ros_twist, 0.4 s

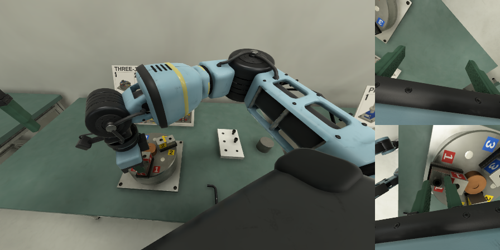R 416 19 145, 0 0 -100, 100 -4 0, 25. L 514 252 304, -1 0 -100, 0 100 0, 110. Base. Head -26 46. Camera 189 -35 505, 63 -30 -72, -44 -90 0

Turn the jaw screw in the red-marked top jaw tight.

right_twist: {linear: {x: 0.000, y: 0.000, z: -0.010}, angular: {x: 0.00, y: 0.02, z: 2.23}}
right_gripper: {position: 0.025}
left_twist: {linear: {x: 0.000, y: 0.000, z: 0.000}, angular: {x: 0.00, y: 0.00, z: 0.00}}
left_gripper: {position: 0.110}
cmd_vel: {linear: {x: 0.000, y: 0.000}, angular: {z: 0.000}}
head: {pan: 0.00, tilt: 0.00}
